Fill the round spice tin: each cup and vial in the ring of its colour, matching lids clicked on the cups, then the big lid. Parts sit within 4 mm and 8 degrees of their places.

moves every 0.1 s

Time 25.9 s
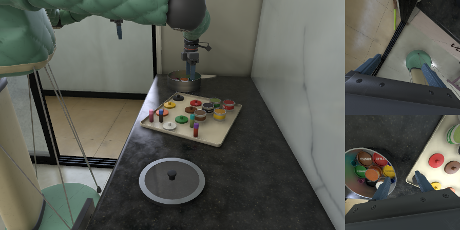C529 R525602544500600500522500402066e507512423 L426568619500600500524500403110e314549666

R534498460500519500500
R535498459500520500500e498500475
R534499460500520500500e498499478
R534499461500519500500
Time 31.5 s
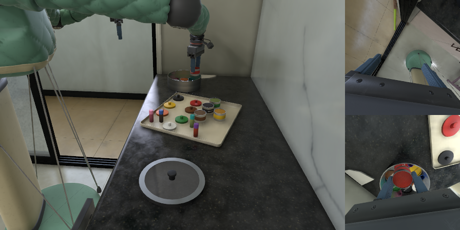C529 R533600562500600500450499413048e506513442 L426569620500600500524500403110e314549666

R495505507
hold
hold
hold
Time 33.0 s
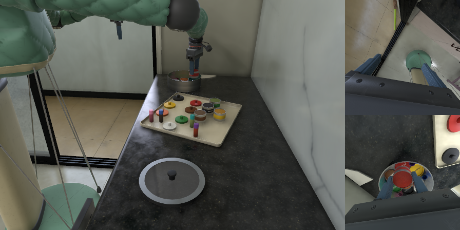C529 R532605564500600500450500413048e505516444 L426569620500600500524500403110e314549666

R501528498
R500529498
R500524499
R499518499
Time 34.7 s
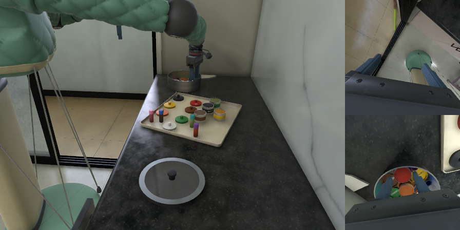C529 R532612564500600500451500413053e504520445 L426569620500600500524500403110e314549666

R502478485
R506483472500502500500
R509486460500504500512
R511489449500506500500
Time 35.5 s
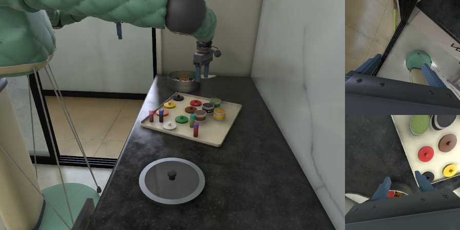C529 R539603534500600500441500420065e506512413 L426568619500600500524500403110e314549666

R512498447500507500500
R512500444500507500500
R512500445500507500500
R513501443500507501500
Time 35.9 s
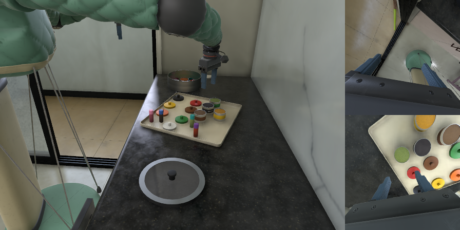C529 R544602512501600500433501426065e503510394 L426569620500600500524500403110e314549666

R512502444500507501500
R512503446500507500500
R512505447500507500500e489499469
R511507451500505500500
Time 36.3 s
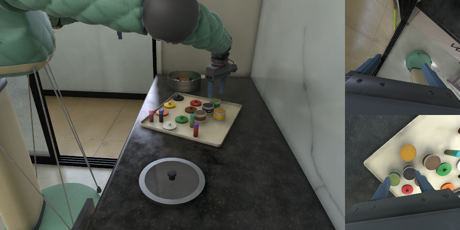C529 R549604486500600501425500434065e497510377 L426568619500600500524500403110e314549666

R508508461500503500500
R505513474499502500500
R503516486
R501516495
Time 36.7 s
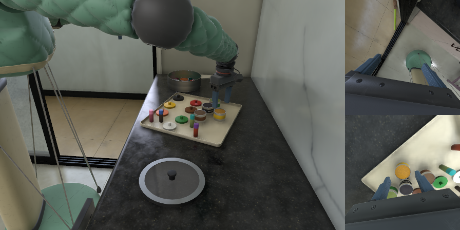C529 R552610475500600500423500437065e494511371 L426568619500600500524500403110e314549665

R500513497
R499506499
hold
hold
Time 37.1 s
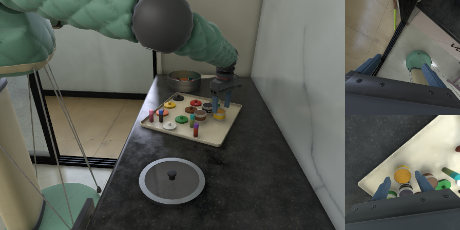C529 R552614474500600500423500437065e494513371 L426568619500600500523500403110e314549666

hold
R499504499
R499511499
R499514499
R500512499
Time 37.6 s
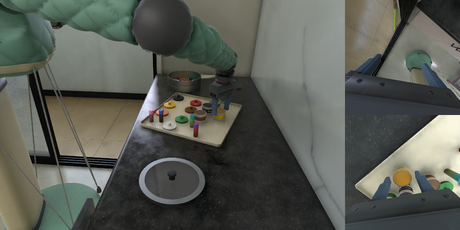C529 R552617474500600500423500437065e494515372 L426569619500600500524500403110e314549666

R499507499
hold
hold
hold
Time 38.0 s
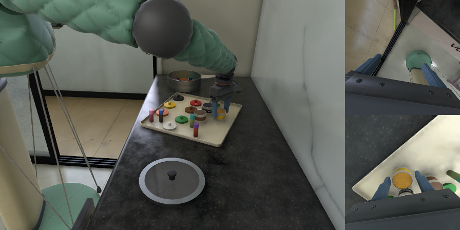C529 R552619474500600500423500437065e494516372 L426568619500600500524500403110e314549665

R500499499501500500476
hold
R499499499500500500500
hold
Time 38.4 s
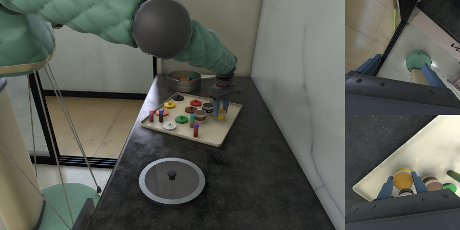C529 R552620474500600500423500437049e494517372 L426569619500600500524500403110e314549666

R499497499
R500493499
R500486499500500500490
R499477499
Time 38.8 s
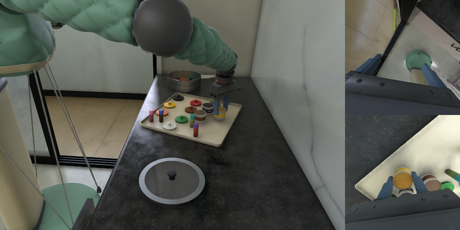C529 R552616474500600500423500437048e494515372 L426569619500600500524500403110e314549666

R498471501
R495471509500502500500
R490475519500503500500e508492515
R485479533500507500500e511494524
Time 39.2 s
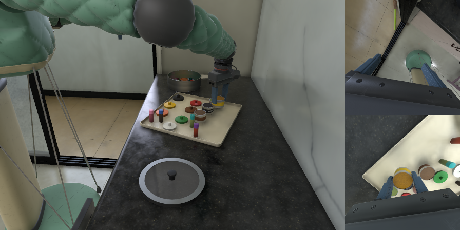C529 R550605480500600500421500439048e495511372 L426568619500600500524500403110e314549666

R480482544500511500500e513496531
R478486550500513500500
R477488551500514500500
R477491551501514500500
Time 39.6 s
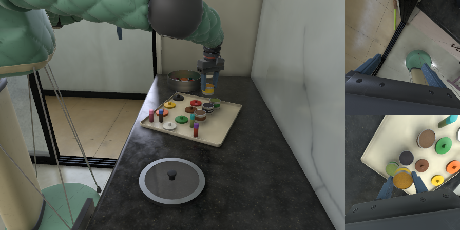C529 R541600502500600500410500456048e500509385 L426569620500600500524500403110e314549666

R477492551501513500500
R477494551500513500500
R476494553500514500500e510505551
R477496553501514500500e508505551
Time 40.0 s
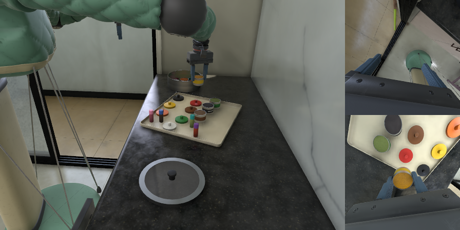C529 R532598524500600500403500474048e504511402 L426569619500600500523500403110e314549666

R478497551501514500500
R476499552501514500500
R477500550500513499500
R479502546500511499500
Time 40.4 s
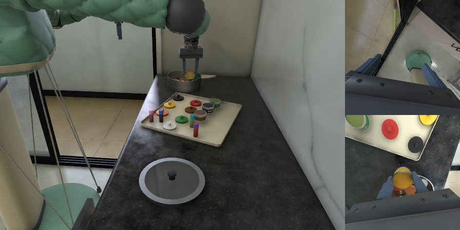C529 R523599546500600500400500494048e506514421 L426569620500600500524500403110e314549666

R482505539500508500500
R488507524501504500500
R493506513501502500500
R497503504
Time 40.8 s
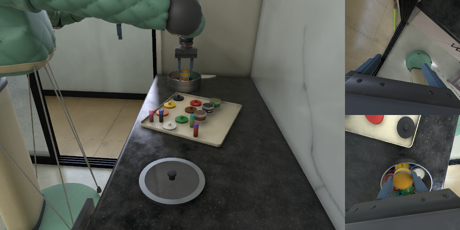C529 R519602556500600500400500500048e506517432 L426569620500600500524500403110e314549666

hold
hold
hold
R500503499
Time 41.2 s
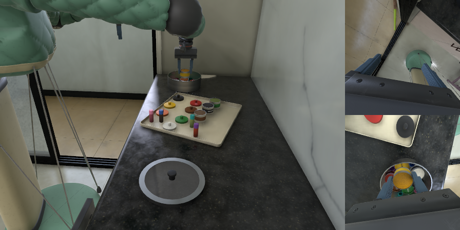C529 R519602556500600501400500500048e506517433 L426568619500600500524500403110e314549666

R500510499
R499521498
R499529498
R499530499
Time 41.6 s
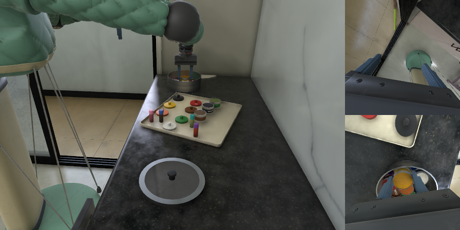C529 R519612556500600500400500500048e505522434 L426569620500600500524500403110e314549666

R500524499
R499517499
R499511499
R499505499
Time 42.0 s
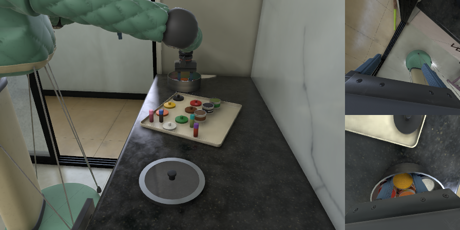C529 R519620556500600500400500500048e504527435 L426569620500600500524500403110e314549666

hold
hold
R499498499500500500510
R499498499500500500505
hold
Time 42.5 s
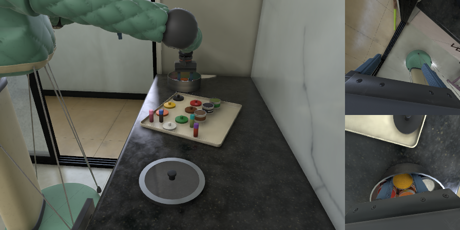C529 R519620556500600500400500500053e504527435 L426569620500600500524500403110e314549666

hold
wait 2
R499495499
R499490499
R499481499
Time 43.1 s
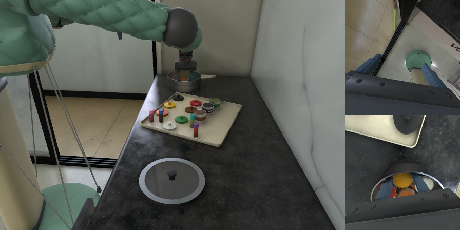C529 R519619556500600500400500500053e504526435 L426569620500600500524500403110e314549666

R499472498
R502470495e504484500
R506473488
R513479476499500500512
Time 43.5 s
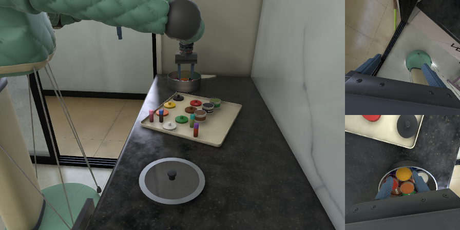C529 R520607554500600500400500500053e505519432 L426569620500600500524500403110e314549666

R521483463
R526488455
R530492450
R529495450
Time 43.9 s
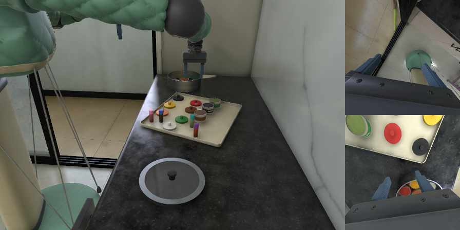C529 R530603537500600500400500500065e506515416 L426568619500600500524500403110e314549666

R529498451
R528501452
R529503450
R527506453e495499474
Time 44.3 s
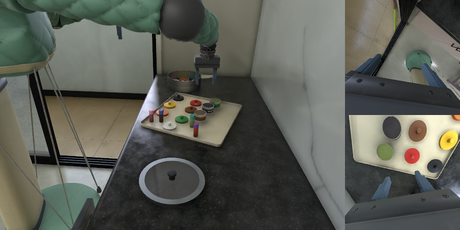C529 R542603517500600500400500500065e504514400 L426569620500600500524500403110e314549666

R525509457
R518512469
R510516481
R504517491
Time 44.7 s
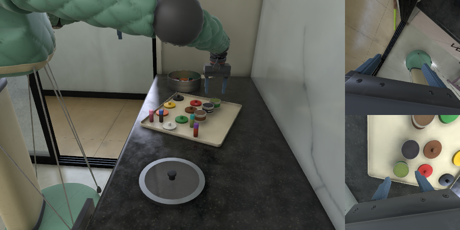C529 R550609503500600500400500500065e501515392 L426568619500600500524500403110e314549666

R501515497
R499510499
hold
hold
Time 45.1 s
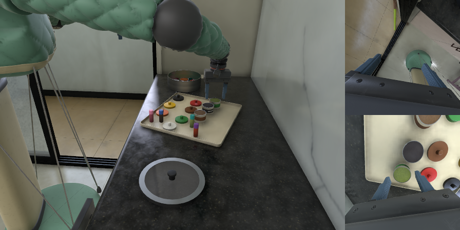C529 R551614503500600499400500500065e501518393 L426569620500600500524500403110e314549666

hold
R500505499
R500511499501500500500
R499514499
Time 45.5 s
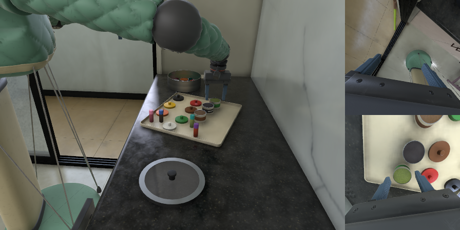C529 R551615502500600500400500500065e501519393 L426568619500600500523500403110e314549666

R499511499
R499507499
hold
hold
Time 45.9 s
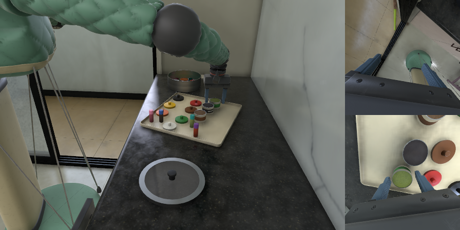C529 R551620503500600500400500500065e501521394 L426569619500600500524500403110e314549666

hold
R499498499500500500476
hold
hold
hold
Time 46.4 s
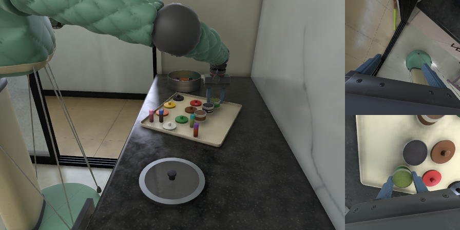C529 R551619503500600500400500500049e501521394 L426569619500600500524500403110e314549666

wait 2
R500496499500500500490
R500490499
R498481504
R493472512
